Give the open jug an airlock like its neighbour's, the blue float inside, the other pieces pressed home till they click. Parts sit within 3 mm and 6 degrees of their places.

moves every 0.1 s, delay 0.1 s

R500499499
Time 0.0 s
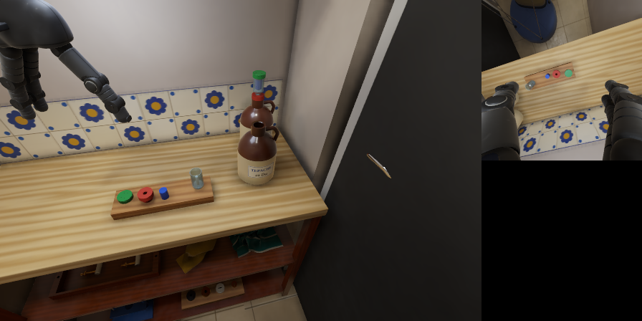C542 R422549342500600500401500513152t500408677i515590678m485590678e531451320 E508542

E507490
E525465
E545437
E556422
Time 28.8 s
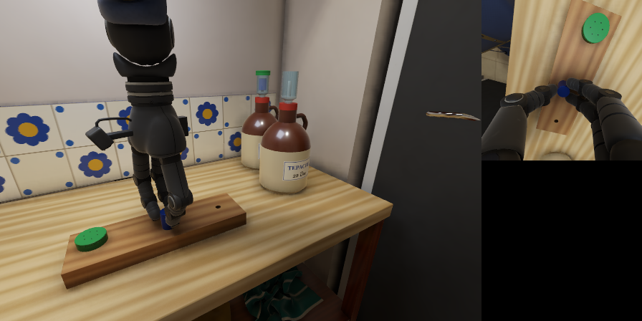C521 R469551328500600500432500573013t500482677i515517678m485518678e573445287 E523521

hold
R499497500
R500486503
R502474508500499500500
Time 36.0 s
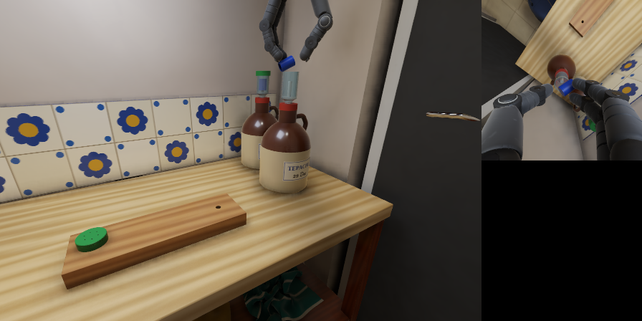C521 R528486383499600500409500541032t500473677i515527678m485526678e540430261 E523521

hold
hold
Ri500501501
Ri500504501
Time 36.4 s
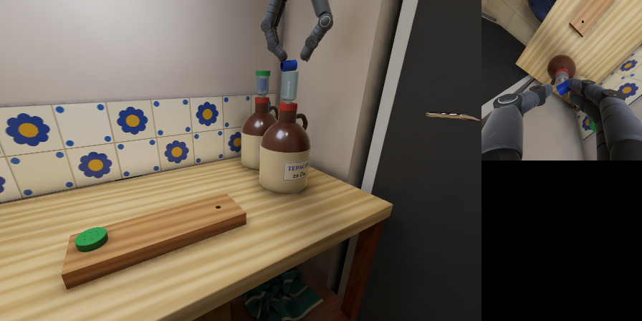C521 R529486383499600500409500541028t500472677i515520677m485526678e540430261 E523521

Ri500505502
R499501499i500507502
R499501498i500507502
R499501497i500508502
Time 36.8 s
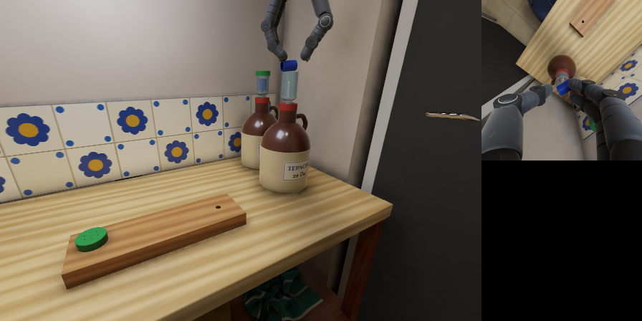C521 R529486383500600500409500541029t500472677i515521677m485526678e540430261 E523521

R499500497i500507502
R500500497
R500499497i500503501
R500498497i500501501
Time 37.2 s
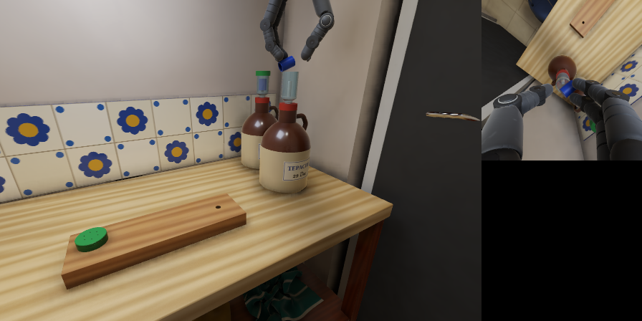C521 R529486382500600500409500541033t500472677i515529678m485526678e540430259 E523521

R500498498i500500501
Ri500497500
R499498500i500497499
Ri500497499
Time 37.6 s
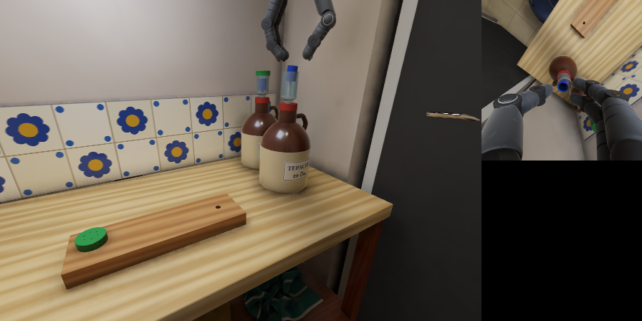C521 R529485381500600500409500541033t500472677i515529679m485526678e540429259 E523521

R499498499
hold
hold
hold
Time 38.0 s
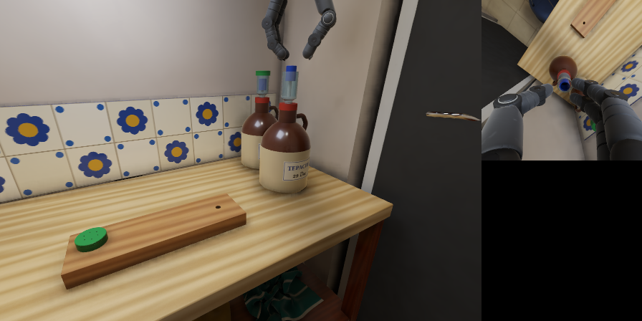C521 R529485381500600500409500541032t500472677i515527678m485526678e540430259 E523521

R494503495501500501500t500497500i500502500m500502500
R488507490503500501500
R487508487506500503500t500498500m500502500
R486508486508499505500e564497494
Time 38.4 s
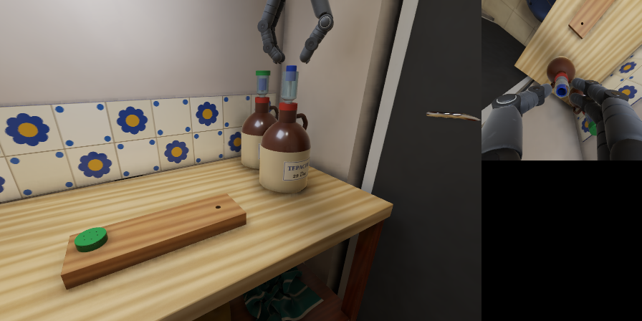C521 R526487379499600503409498541035t500470677i515528679m485528678e544428257 E523521

R488508486510499505500e574501496
R489508487511500506500
R489506486513500507500
R490506487514500507500
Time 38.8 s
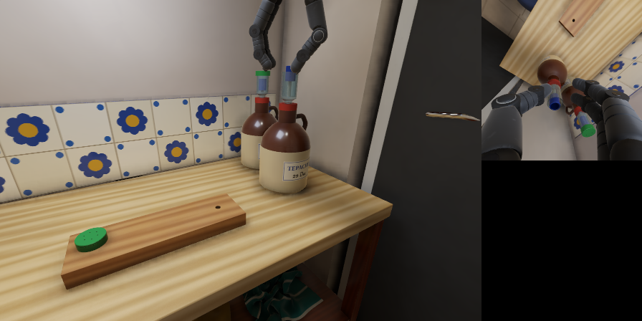C521 R521492374491598519409484539036t500470677i515528679m485528678e574428253 E523521

R491506488516501507500
R492506490517501507500
R495505491517502507500
R496505492517502506500
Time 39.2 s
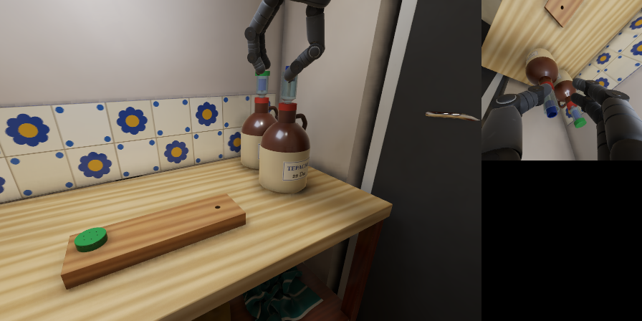C521 R518494370483589542412467534036t500470677i515528679m485528678e602434249 E523521

R497504493517503504500e540517493
R499503494517504503500e534516496
R502502496517504502500
R503501497517504500500
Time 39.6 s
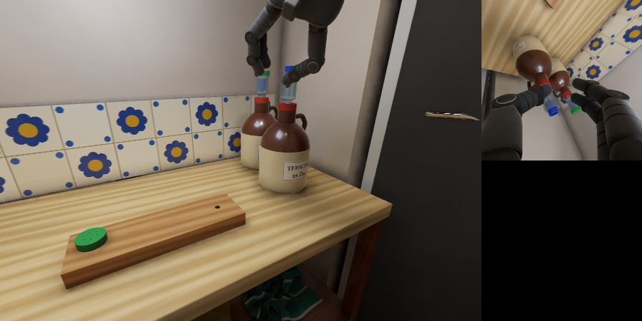C521 R518496368481574564416454528036t500470677i515528679m485528678e618440245 E523521

R503500497518504499500e514507497
R503500498518505497500e511507503
R505500500517505496500
R503499500516505495500e499502506
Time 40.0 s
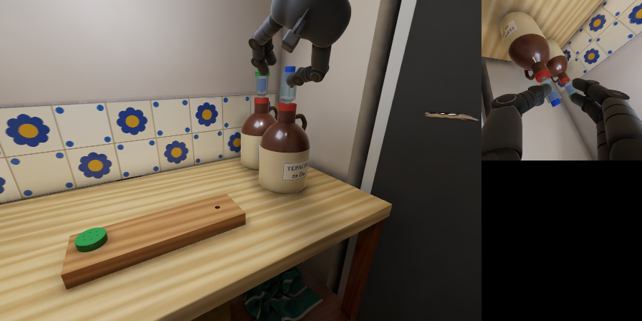C521 R520496368487555583417449521036t500470677i515528679m485528678e624442243 E523521

R503498500517505494500e496501511
R504499502517505493500
R504498502516504492500
R504498502516504491500
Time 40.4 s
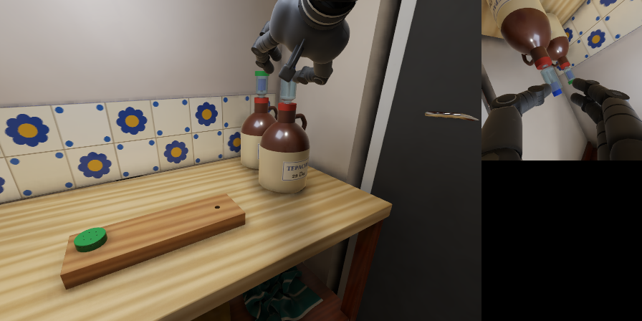C521 R523495369497533594413452514036t500470677i515528679m485528678e621441245 E523521

R505497503516504491500
R504496503515503491500e479491502
R505496503513502492500e482492503
R505496503510502494500e486495504
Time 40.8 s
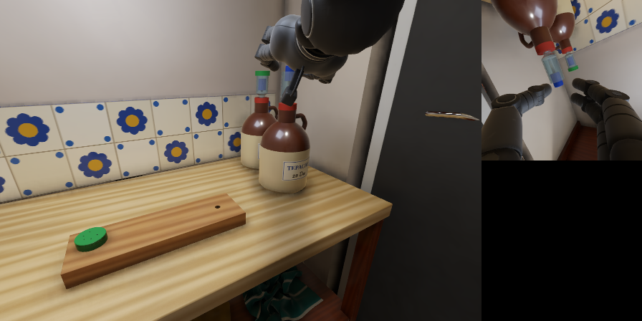C521 R526493370504511599408462508036t500470677i515528679m485528678e612437246 E523521

R503496503508501495500e490497505
R502496503505501496500
R502496502503501498500
R501497501
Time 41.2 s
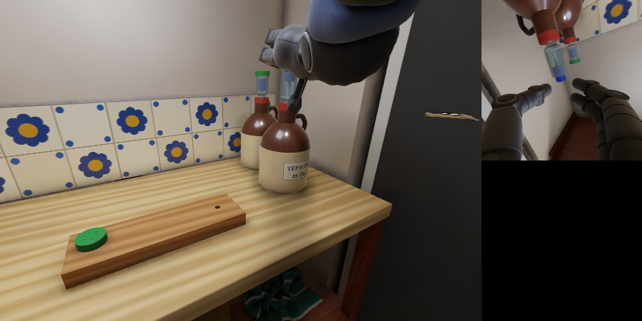C521 R528491372506501600406467506036t500470677i515528679m485528678e608436247 E523521

R500498501
hold
hold
hold
R498499504t500501500i500498500m500499500
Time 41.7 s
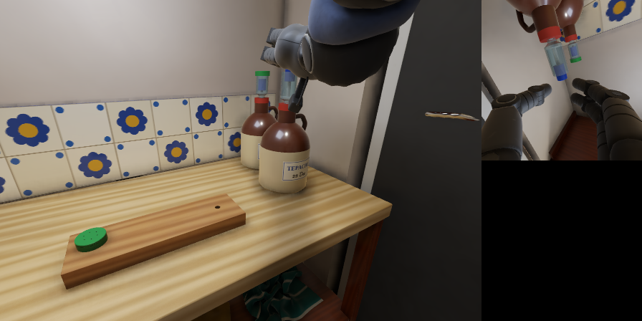C521 R528491372506500600406467506036t500470677i515528679m485528678e608436247 E523521

R499499508t500506498i500495498m500496499
R499500511t500504500i500496500m500497500
R499500512t500505499i500495499m500496499
R499500512t500511497i500491498m500491498
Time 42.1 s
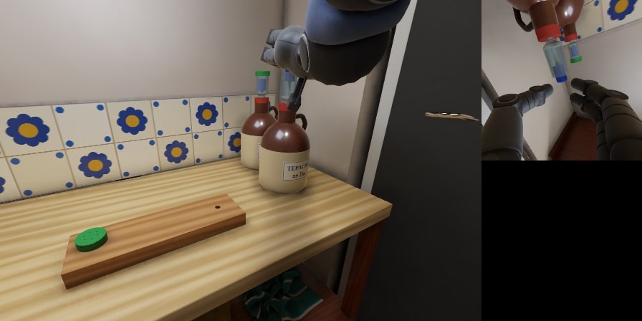C521 R528491375506500600406467506029t500474676i515525678m485526678e608437250 E523521

R499501510t500502500i500498500m500498500
R498501507t500497501i500502501m500501501
R498500505
hold
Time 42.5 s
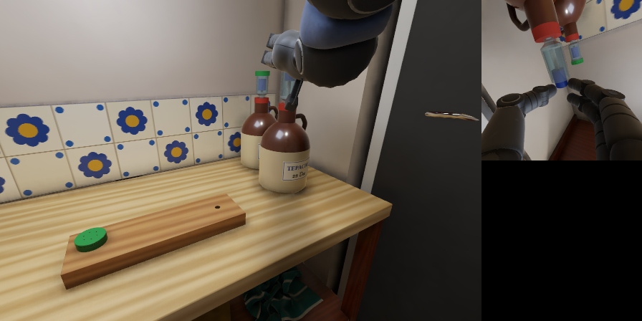C521 R528492380506500600406467506021t500478675i515521677m485522677e609439254 E523521

R499500501
Ri500501500
hold
hold
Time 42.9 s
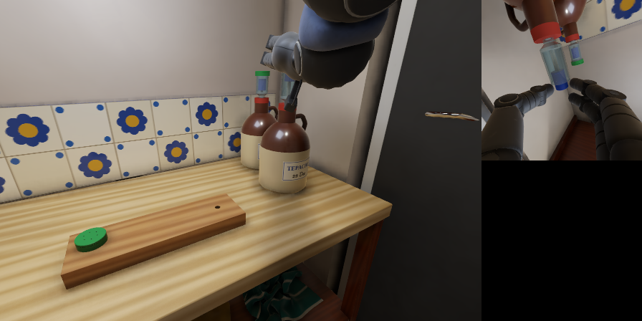C521 R528492381506500600406467506027t500474676i515524678m485524678e609439255 E523521

hold
Rt500504500i500495500m500495500
hold
Rt500504500i500495500m500495500
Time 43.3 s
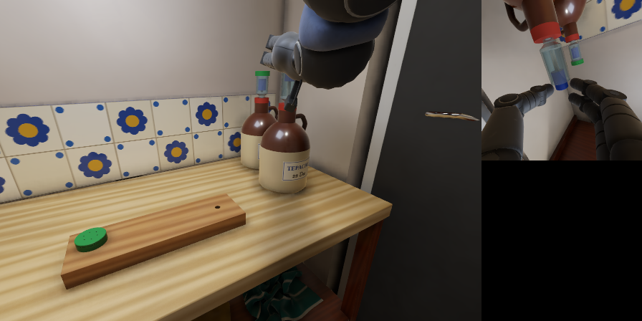C521 R528492381506500600406467506027t500475676i515524678m485524678e609439255 E523521

Rt500504500i500494500m500495500
Rt500504500i500495500m500495500
Rt500501500i500498500m500495500
Rt500499500i500500499m500495500
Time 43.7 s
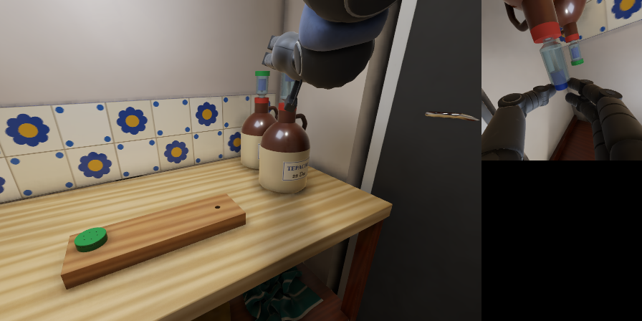C521 R528492381506500600406467506016t500479677i515518679m485517678e609439255 E523521

Rm500495500
Rm500495500
Rm500495500
Rt500501500m500499500
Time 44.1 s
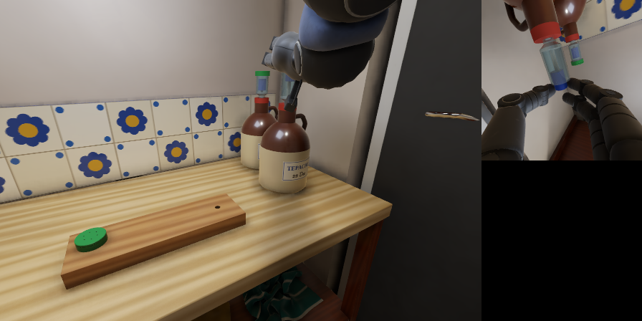C521 R528492381506500600406467506015t500478677i515519678m485512678e609439255 E523521

Rt500504499i500497499m500499499
Rm500499499
Rt500504499i500496499m500498499
hold
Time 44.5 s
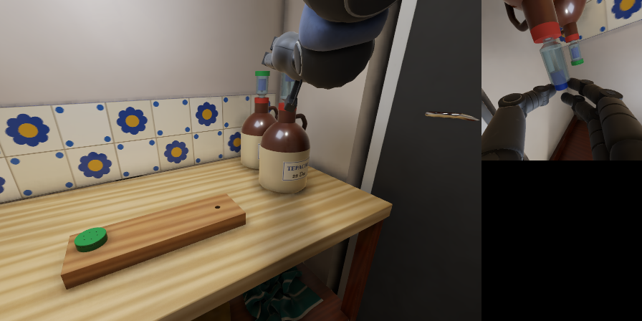C521 R528492381506500600406467506012t500479676i515519678m485509678e609439255 E523521

hold
R498498499t500503499i500496499e501500497
R498496500e501500497
R499494500e504501498
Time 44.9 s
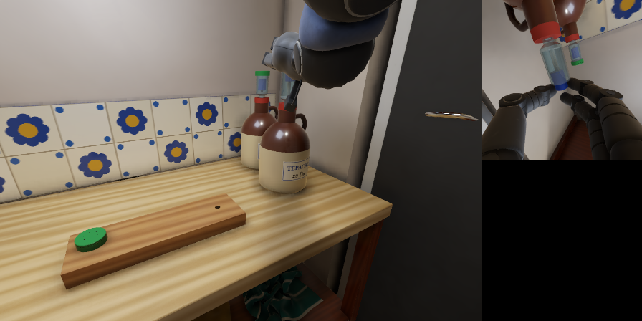C521 R528492381506500600406467506011t500480676i515518678m485508677e609439254 E523521

R499492501
R499490500
R498488499
R498488499
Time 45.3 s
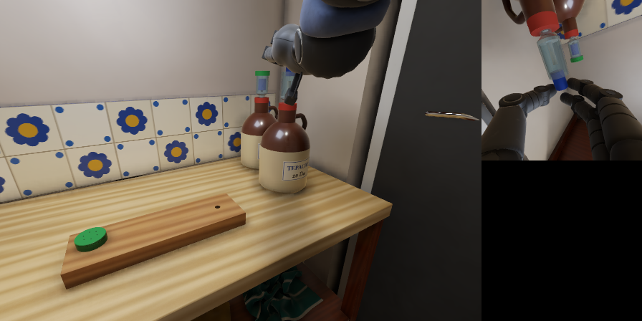C521 R528489381506500600406467506011t500480676i515518678m485508677e610439253 E523521

R498489500
R498491500
R498493499
R499495499
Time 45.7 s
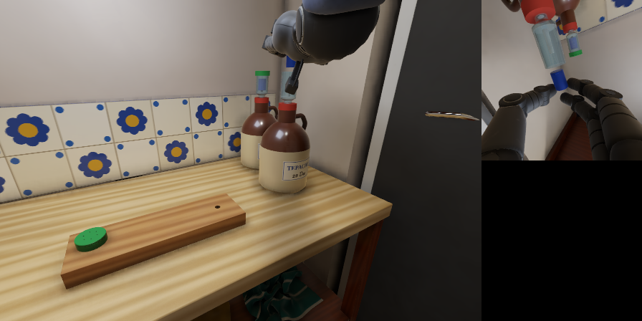C521 R528484382506500600406467506011t500480676i515518678m485508677e611439252 E523521

hold
hold
hold
R497495499498499499500e506501495
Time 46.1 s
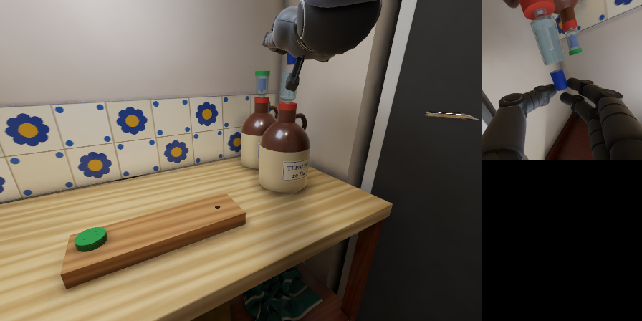C521 R528483382506500600406467506011t500480676i515518678m485508677e612439251 E523521

R496492498495498498500
R493488494490496497500
R487487491486494495500
R481488486485493494500e518510500
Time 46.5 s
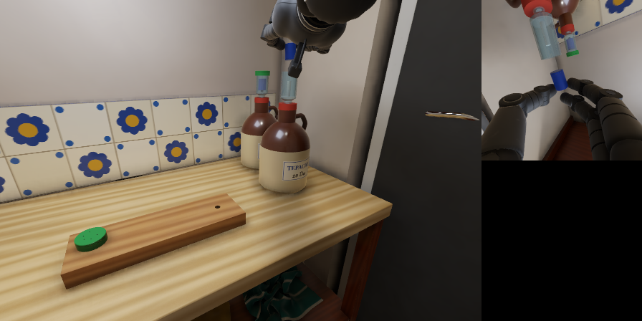C521 R526480380502510599404471505011t500480676i515518678m485508677e615440248 E523521

R476492484485493495500e512509508
R473497483484493495500
R470500480484493494500
R470505479485493494500
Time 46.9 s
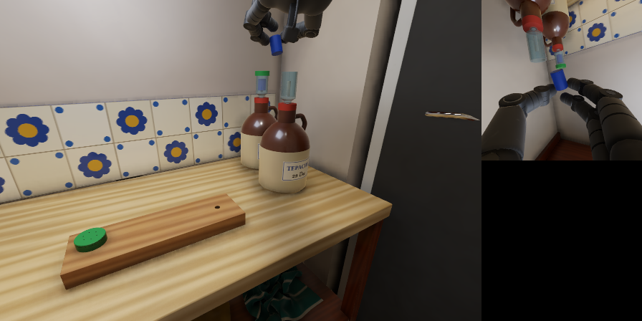C521 R516479373494533594402480501011t500480676i515518678m485508677e619441248 E523521

R471511481485493495500
R473517482484493495500e489497506
R474520483485493495500e488497507
R474525482485492494500e488499512
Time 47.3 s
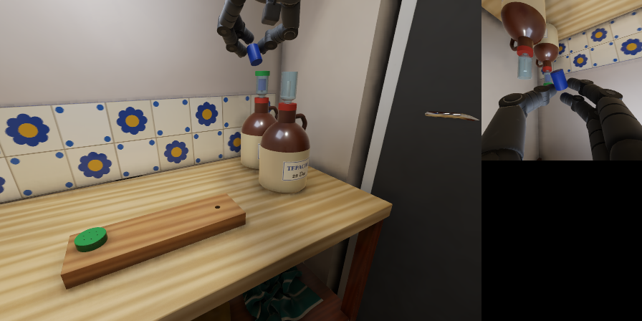C521 R504485364488554583401487494011t500480676i515518678m485508677e613439250 E523521

R475529484485492494500e489501516
R476533484484493495500e488502519
R477536484484493495500e487503522
R477538485485492494500e486504524
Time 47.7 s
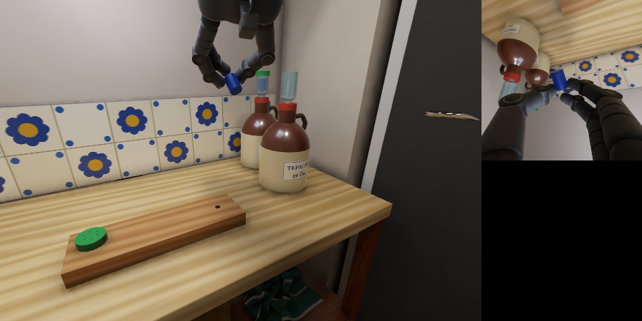C521 R494499357485572567401493486011t500480676i515518678m485508677e607438255 E523521

R477539485485492494500e485505525
R477538485485492494500e483505526
R478537486485492494500e481506527
R479537487485492494500e479507527
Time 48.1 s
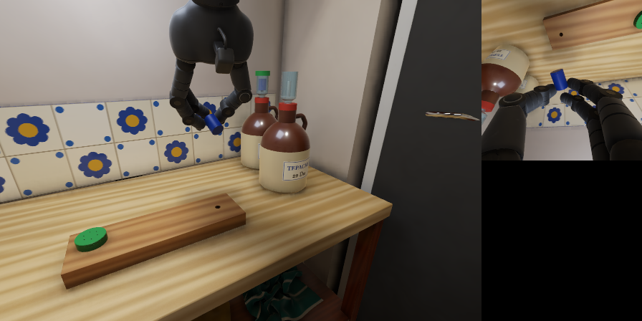C521 R484517350486586548403498475011t500480676i515518678m485508677e599440266 E523521

R479537486485492494500e477507527
R479536486485492494500
R480535487486492494500
R482535489486492494500
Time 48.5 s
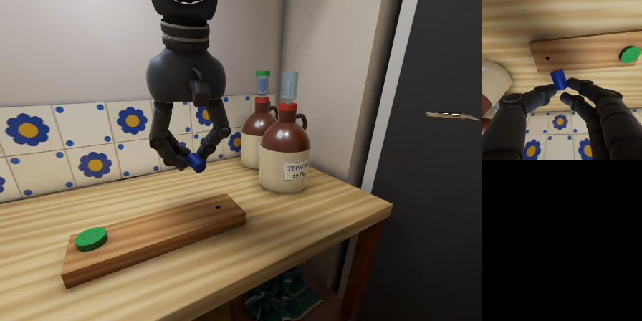C521 R476533343490596526407500464011t500480676i515518678m485508677e589442277 E523521

R484534491486492494500
R488528494488493494500e473508520
R492523496490495495500e478506514
R495516497493496497500
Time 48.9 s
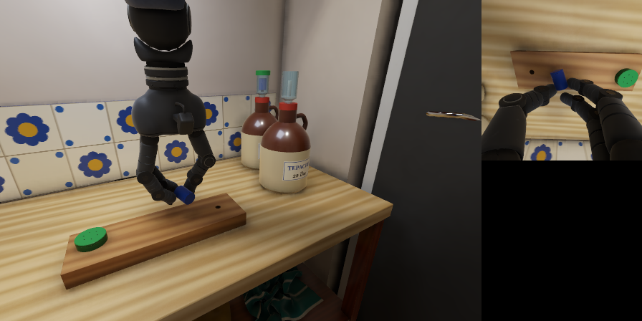C521 R471547339497600507411500453011t500480676i515518678m485508677e577446288 E523521

R498512499495497498500
R498506500
R498503499499500499500
R499501499
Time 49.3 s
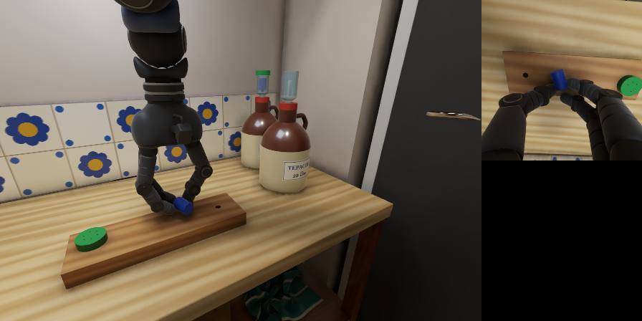C521 R470552339499600500413499451011t500480676i515518678m485508677e572448291 E523521

hold
hold
hold
R499501499
R499503499
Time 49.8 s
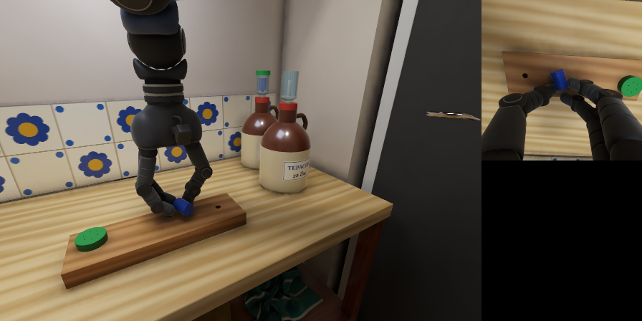C521 R470552339500600500413500451011t500480676i515518678m485508677e571448292 E523521

R499504499
R499504500
hold
hold
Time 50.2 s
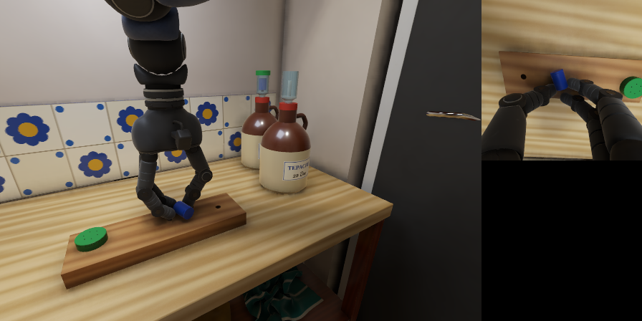C521 R470554339500600500413500451011t500480676i515518678m485508677e572449293 E523521

R499500499
hold
Ri500495499
hold
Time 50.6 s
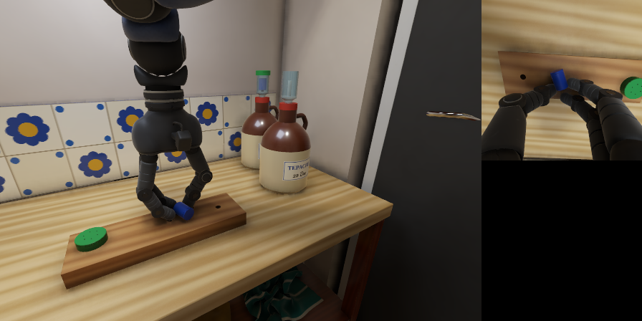C521 R470554339500600500413500451011t500480676i515518678m485508677e572449293 E523521

R500500499
R500501499
R499499499
hold
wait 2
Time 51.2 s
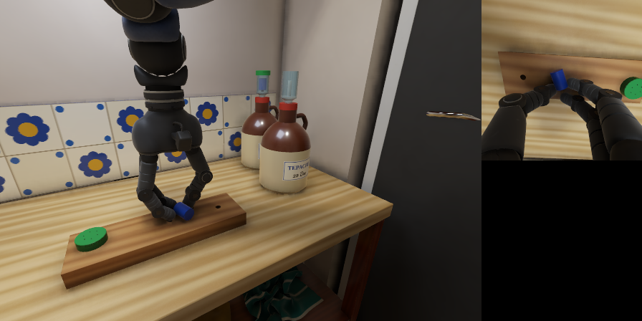C521 R470554338500600500413500451011t500480676i515518678m485508677e572449293 E523521

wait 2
Ri500495498
Rt500501500i500498499
R499499500t500499500i500501500
Rt500498500i500502500m500502500
Rt500497500i500503500m500504500
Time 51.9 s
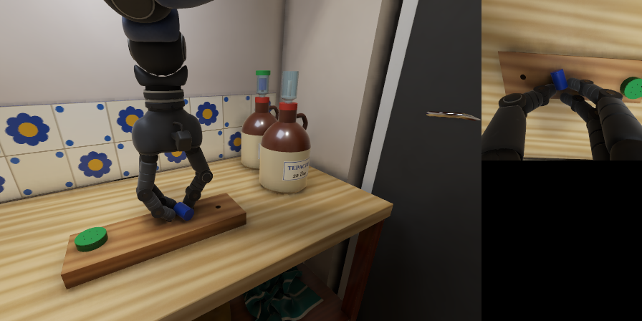C521 R470554339500600500413500451012t500479677i515519678m485508677e572449293 E523521

Rt500496500i500504500m500505500
Rt500492500i500508500m500515501
Rt500492500i500508500m500517501
Rt500495500m500515501
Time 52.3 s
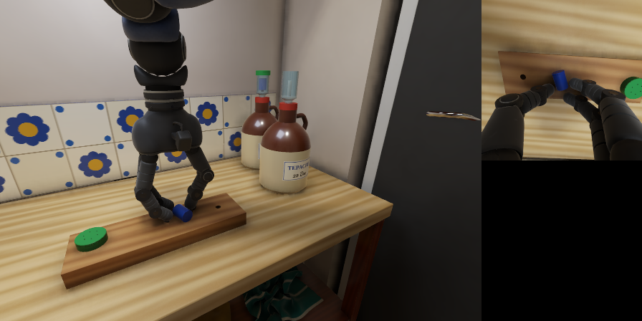C521 R470554339500600500413500451025t500473677i515525678m485517678e572449293 E523521

hold
Rm500504500
hold
hold
R500499498500493500500
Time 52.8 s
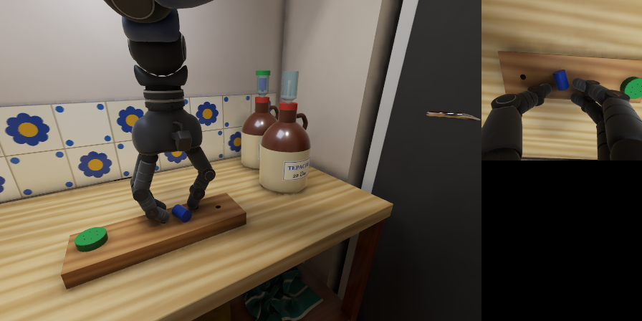C521 R470554339500600500413500451037t500470677i515529678m485529678e572449293 E523521

R502498497500487500500
R504497496500484500500
R505498494500482500500
R506498493500481499500
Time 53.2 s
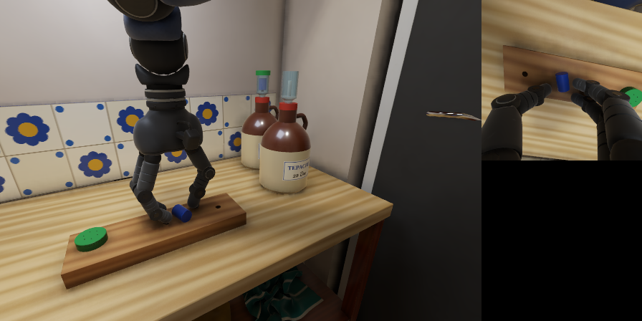C521 R471554338499600500422499437037t500470677i515529678m485529678e573448291 E523521

R507499493500481499500
R507500492500481500500e507494490
R507500492500482500500
R505500493501484500500
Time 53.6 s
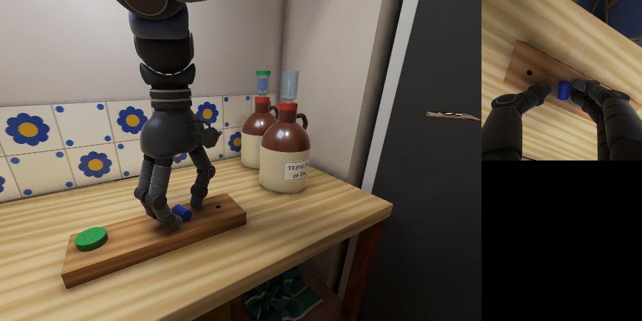C521 R474554335500600500443500418037t500470677i515529678m485529678e575445287 E523521

R504500495500487500500
R503501497500491500500
R501500498500494500500
hold
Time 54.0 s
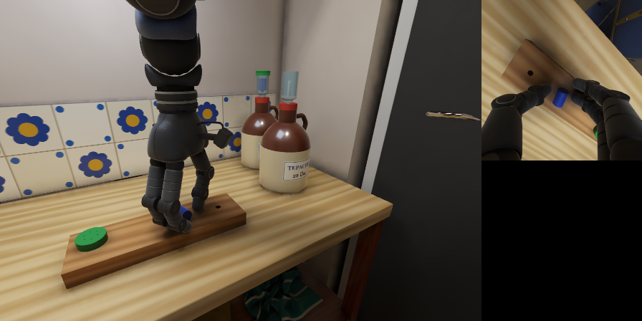C521 R476554333500600500461500408037t500470677i515529678m485529678e577444285 E523521

hold
R499500500
hold
Rt500503500i500497500m500497500
R498500500t500505499i500496499m500496499
R497501500t500512497i500491498m500491498
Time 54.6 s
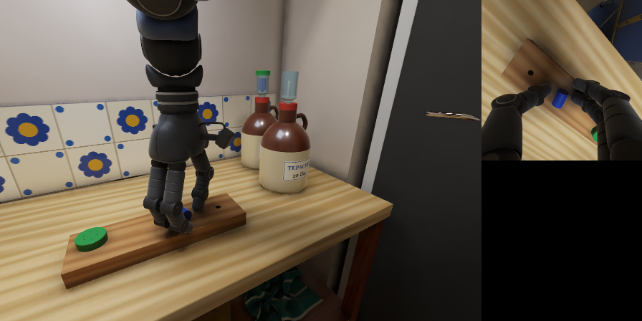C521 R477555332500600500463500407036t500470677i515529678m485529678e577444284 E523521

Rt500518494i500485496m500486496
R498500500t500516494m500487496
Rt500492503i500505502m500505502
Rt500488504i500510503m500506502
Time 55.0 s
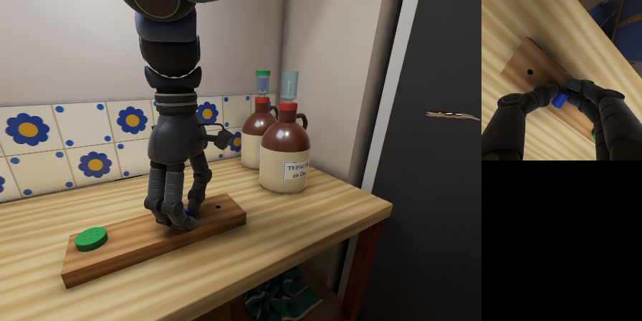C521 R476555333500600500463500407012t500483673i515516675m485521676e577444285 E523521

Rt500486504m500507502
Ri500505501m500506502
Rm500503501
R499500500t500496501
